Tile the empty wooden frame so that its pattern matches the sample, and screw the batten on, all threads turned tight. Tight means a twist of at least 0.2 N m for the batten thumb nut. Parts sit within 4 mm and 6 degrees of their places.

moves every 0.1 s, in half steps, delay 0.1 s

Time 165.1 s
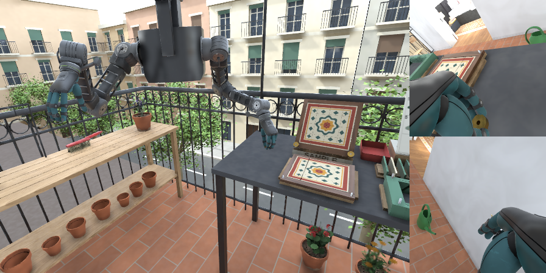C522 R387542423500600500492500400096t515488623i521606624m504606625r487607622e359553508 L579620497499600500458499591017t515470624i524439625m506437625r490457556e525557595

L505500389501412498500e462582382
L505500385501410498500e481576367
L504500384501408498500e505564360
L505500385501408498500e530550352
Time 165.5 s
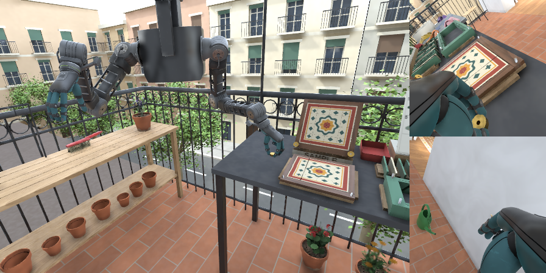C522 R387542423500600500492500400096t515488623i521606624m504606625r487607622e359553508 L580620474498600500413499550017t515470624i524439625m506437625r490457555e521572570

L505500385501410498500e549534342
L505498389501414498500e559518341
L503498402501424498500e559500352
L503500422501438498500e552488378
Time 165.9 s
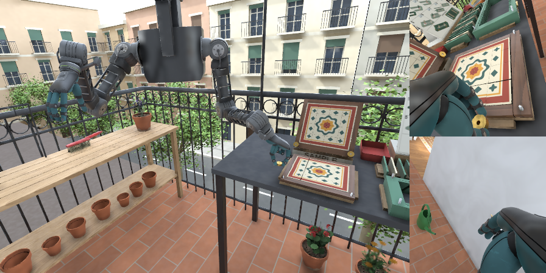C522 R387542423500600500492500400096t515488623i521606624m504606625r487607622e359553508 L581620451499600499400499492017t515470624i524439625m506437625r490457555e532576538

L502502449501456498500e535484414
L502502471500474500500e513490446
L499502488500488500500t500480494
hold
